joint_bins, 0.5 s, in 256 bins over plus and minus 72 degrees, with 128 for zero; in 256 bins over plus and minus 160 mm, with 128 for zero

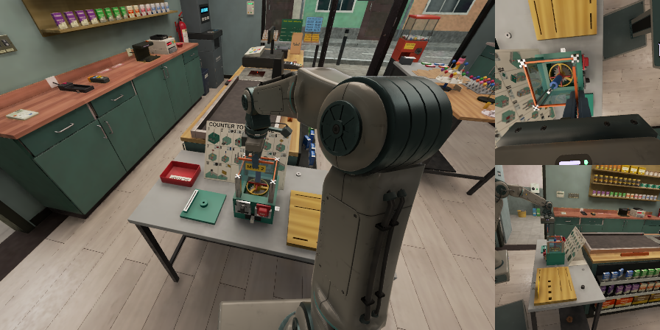R joints 4 15 21 100 -6 65 -57, 515 107 290, 1 0 -100, -97 24 0, 3. Torso joints 518. Base. Head -1 41. Camera 8 148 734, 75 -2 -66, -3 -100 0

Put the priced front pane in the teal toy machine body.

126 135 127 138 125 111 131 1 128 128 128 128 128 128
